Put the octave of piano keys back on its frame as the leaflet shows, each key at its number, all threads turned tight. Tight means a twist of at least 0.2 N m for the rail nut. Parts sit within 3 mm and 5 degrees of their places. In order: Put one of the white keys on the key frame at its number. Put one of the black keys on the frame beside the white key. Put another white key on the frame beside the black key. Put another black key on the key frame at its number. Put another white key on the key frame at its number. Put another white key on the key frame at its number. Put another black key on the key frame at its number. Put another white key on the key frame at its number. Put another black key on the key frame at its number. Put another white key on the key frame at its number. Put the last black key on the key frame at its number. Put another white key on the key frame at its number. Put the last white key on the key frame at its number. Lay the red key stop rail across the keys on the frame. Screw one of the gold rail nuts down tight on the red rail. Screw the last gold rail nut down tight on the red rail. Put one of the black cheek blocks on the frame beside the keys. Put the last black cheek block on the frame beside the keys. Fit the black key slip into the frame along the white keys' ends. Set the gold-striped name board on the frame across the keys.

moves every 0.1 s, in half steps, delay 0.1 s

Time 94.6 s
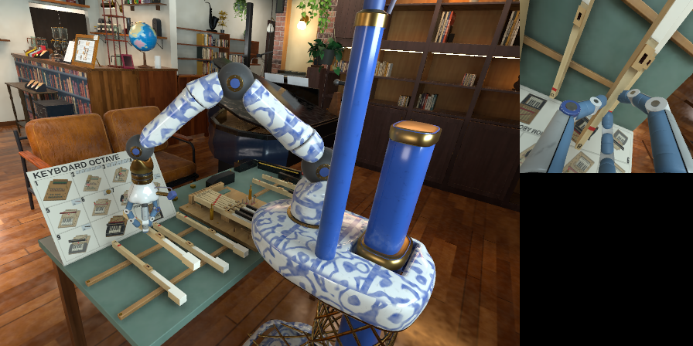C523 R421633448500600499439499421022t500493646i521514646m479514645e485520449

R563496592
R563498592
R563500592
R563500592
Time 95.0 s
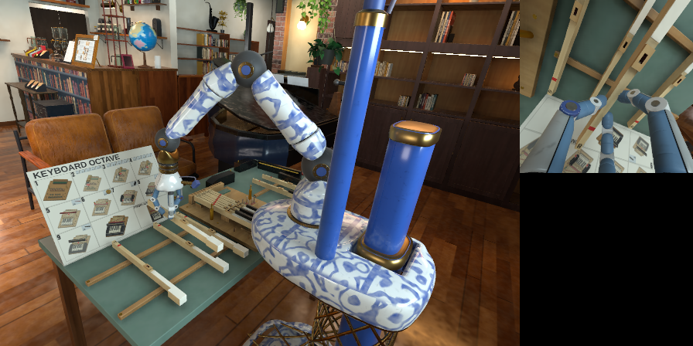C523 R435632467499600499439499421022t500493646i521514646m479514645e492513459

R563500592500500500500
R565498593
R565498593
R563500592
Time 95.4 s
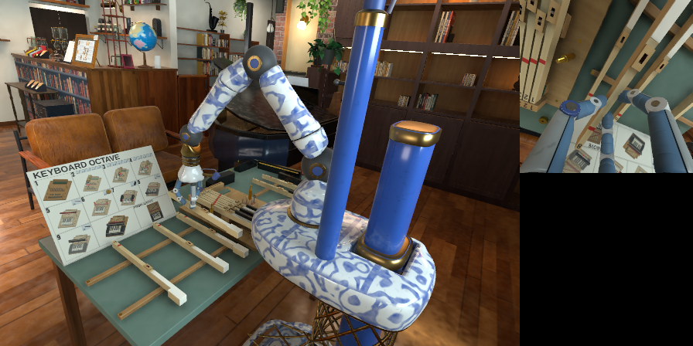C523 R448632486499600499439498421022t500493646i521514646m479514645e500509469

R565502593e527496540
R565502593e525498539
R565502593e527502544
R563506592e527506546
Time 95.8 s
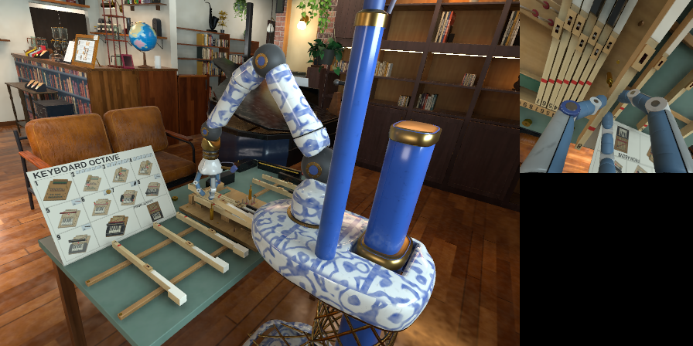C523 R462632506499600499439498421022t500493646i521514646m479514645e506508478

R563508590e524510547
R558510584500500500500e523512545
R551514573
R535520547
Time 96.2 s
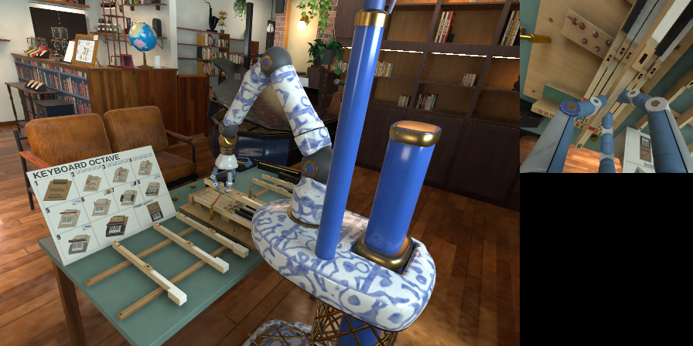C523 R475634524499600498439498421022t500493646i521514646m479514645e512509488

R516522520
R503514504
hold
hold
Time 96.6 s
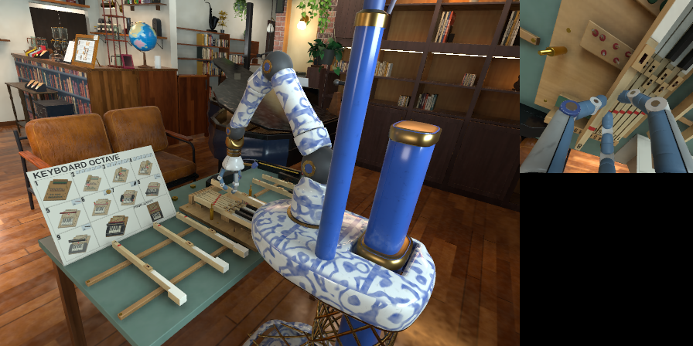C523 R480638531499600498439498421022t500493646i521514646m479514645e513512493

hold
R496508500499498494500
R494516501499498490500
R496524501
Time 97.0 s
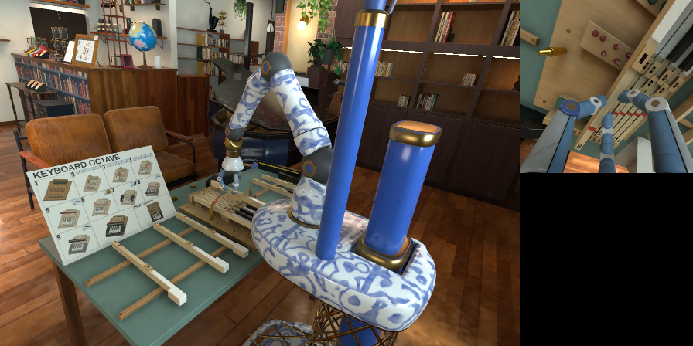C523 R479639530501600498440499420022t500493646i521514646m479514645e512513493

R500526500
R502522498503500504500
R502516496507500507500
R502508496505500507500
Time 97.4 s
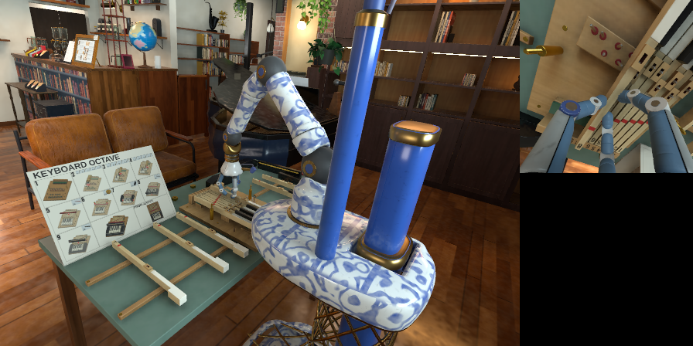C523 R479644531501600500440501420022t500493646i521514646m479514645e509516495

hold
hold
hold
Rt500490499i510506500m491506500
Rt500491498i509505499m492505498
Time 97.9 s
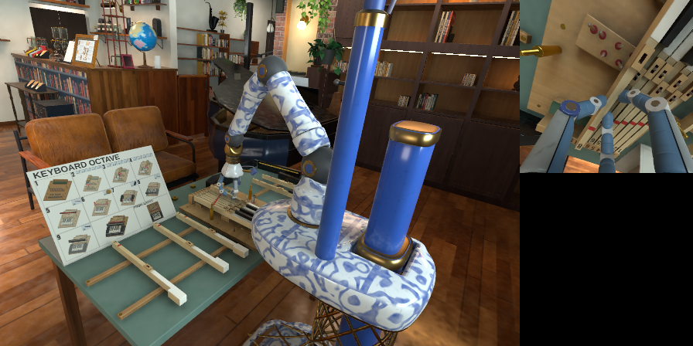C523 R479645530499600501440501420022t500493646i521514646m479514645e509515495

Rt500491498i509505499
Rt500492500i510506500m489506500
Rt500497502i506502501m492503502
Rt500500502m495501502
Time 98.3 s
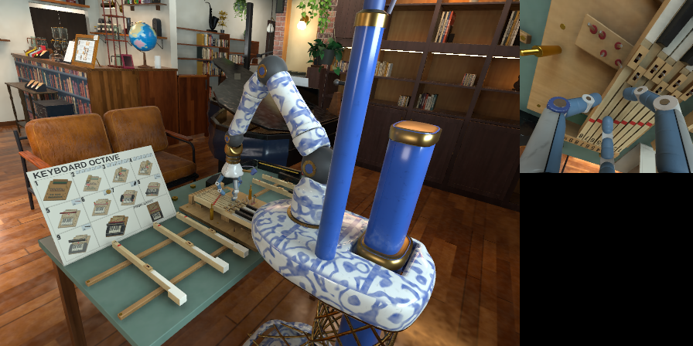C523 R479645530499600501440501420043t500482644i531520646m471519644e509515495

Rm499499502
Rt500502501i500499500
hold
hold
R500488500
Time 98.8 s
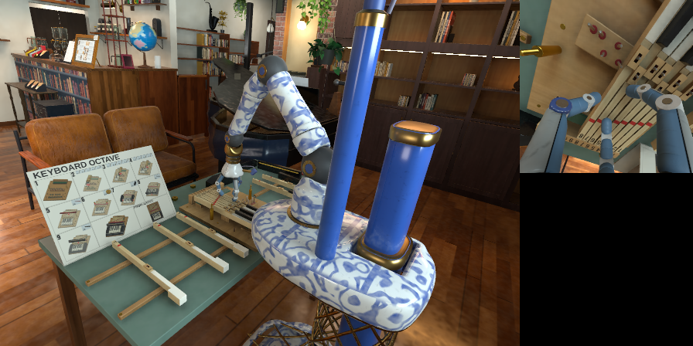C523 R479645530499600501440501420049t500483647i535520647m466520647e509515495

R503472504
R518456520
R535448541
R553464563
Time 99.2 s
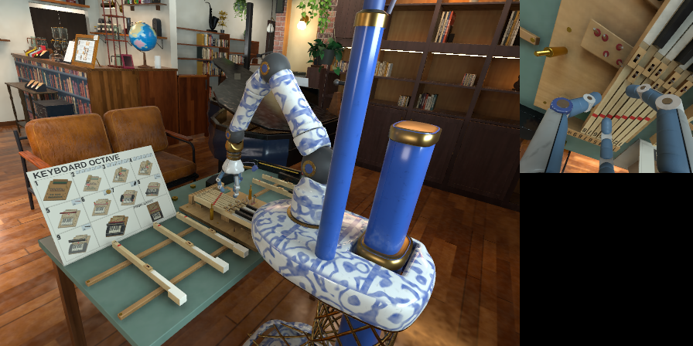C523 R481640532499600501440501420049t500483647i535520647m466520647e512512493

R567484579
R574496586498500498500
R576498586
R576502586e531522542
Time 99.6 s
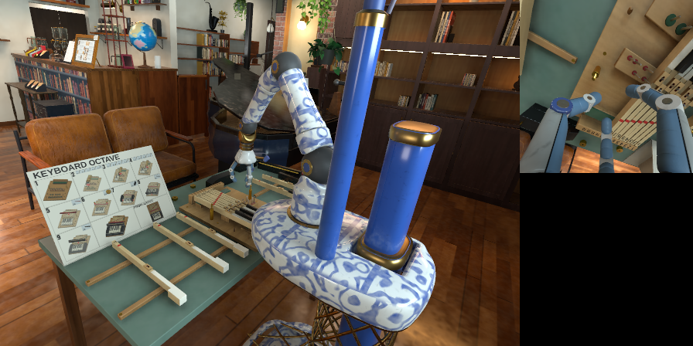C523 R494635547499600501440500420049t500483647i535520647m466520647e521512499

R576506586
R574512586500502500500
R574518584
R574524584
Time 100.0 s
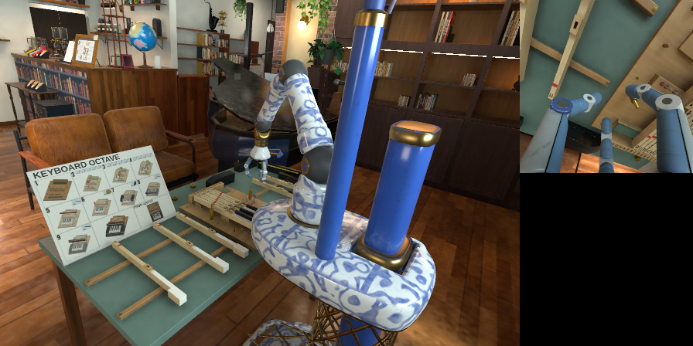C523 R509636565500600500439499420049t500483647i535520647m466520647e529518509

R572528583
R572530583
R573530581500500498500
R567526577
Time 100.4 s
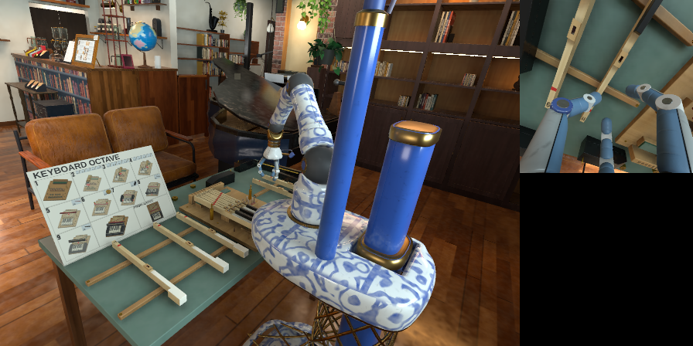C523 R525641583499600499439499421049t500483647i535520647m466520647e537530520

R558524568
R542518550502502500500
R526512531
R512504514
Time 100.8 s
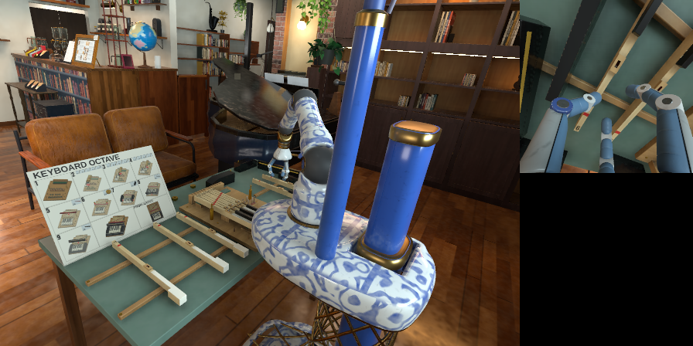C523 R537646597500600498439499421049t500483647i535520647m466520647e543543528

hold
hold
hold
R498508502
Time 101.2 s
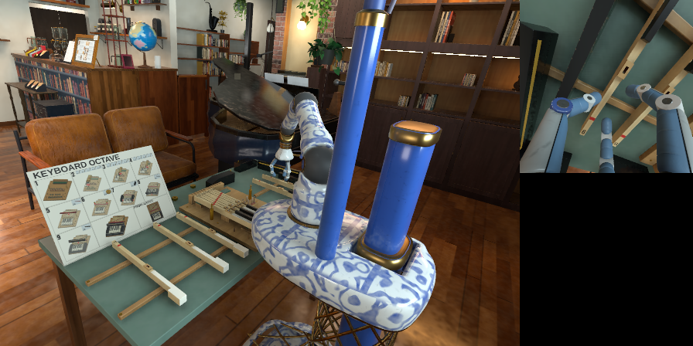C523 R539647598500600499439499421049t500483647i535520647m466520647e544545529

R498516502
R496524501
R496528501
R498526502
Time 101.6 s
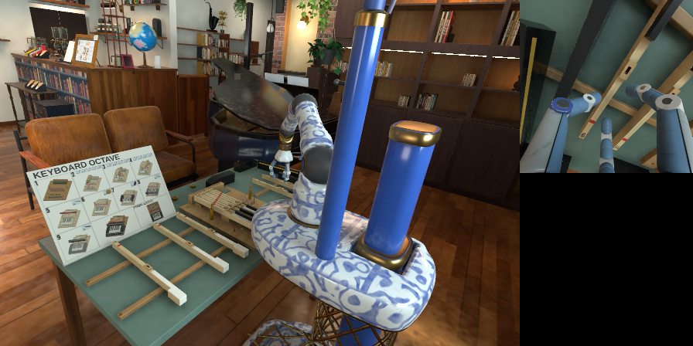C523 R538650599500600499439499421049t500483647i535520647m466520647e544547529

R500518502
R500510500
hold
hold
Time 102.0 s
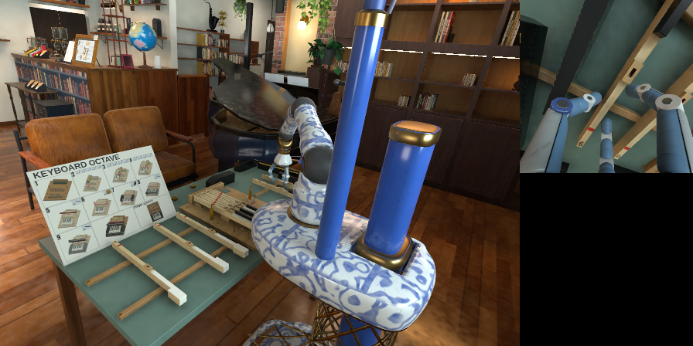C523 R538654599500600499439499421049t500483647i535520647m466520647e544550531

hold
Rt500511499i490494500m511494500
hold
Ri490494500m510494500
Rt500504499
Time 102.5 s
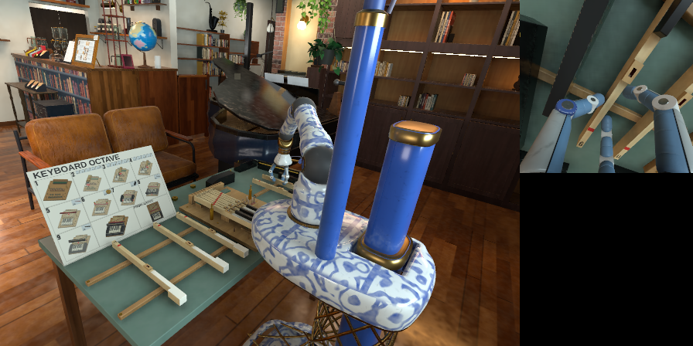C523 R538654599500600499439499421034t500490646i528516647m472516647e544550530

Rt500505498i493496500m506495499
Rt500508497i492494499m507493498
Rt500510495i491493498m507491497
Rt500511494i493492497m506490497
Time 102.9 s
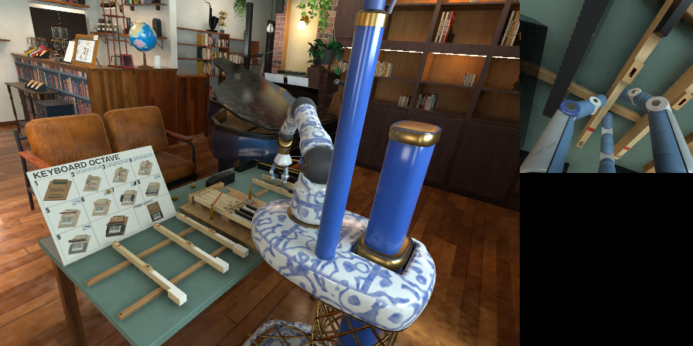C523 R538654599500600499439499421025t500492647i522515647m477515647e544550530

Rt500512493i496491496m504489496
Rt500513493i499490496m503489496
hold
hold
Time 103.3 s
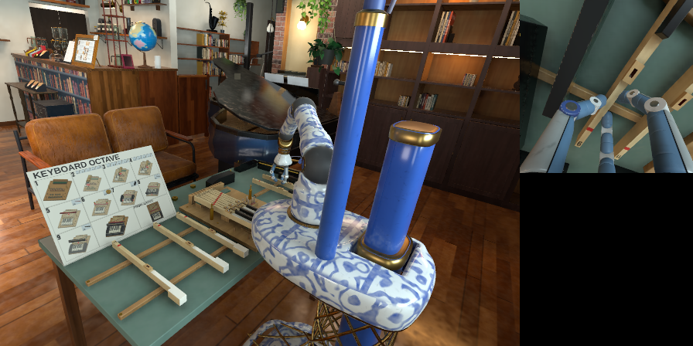C523 R538654599500600499439499421023t500492647i520514646m478513646e544550530

R500486500
R499470496
R488450484e488454482
R472436468500498500500e481434472
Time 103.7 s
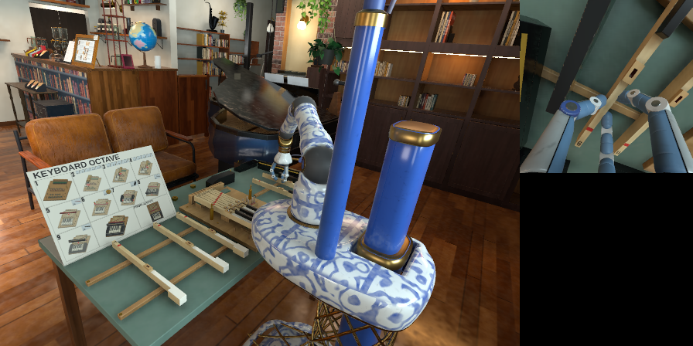C523 R538651599500600499439499421023t500492647i520514646m478513646e544548530

R452438448e475422461
R438452430500498500500e467422454
R431460421
R429462419
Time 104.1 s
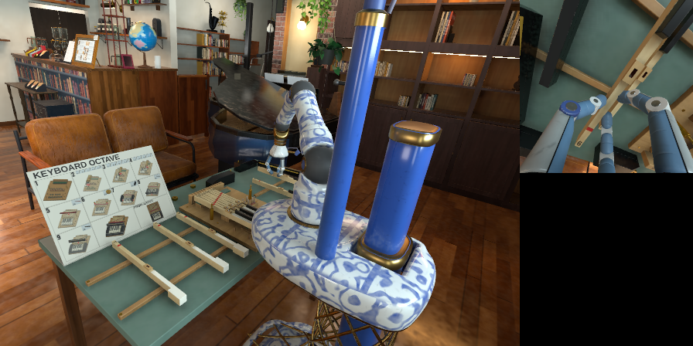C523 R529640589500600501439500421023t500492647i520514646m478513646e538532522

R430466417
R428474417498498500500
R426482416
R426490416
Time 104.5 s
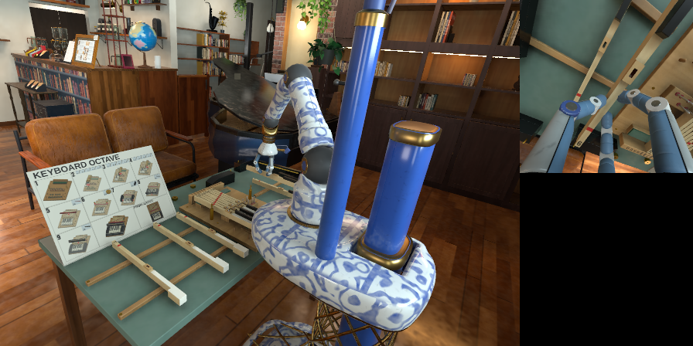C523 R514633571500600501440501420023t500492647i520514646m478513646e531519511

R426498414
R424504414500498500500
R426510414
R428516417
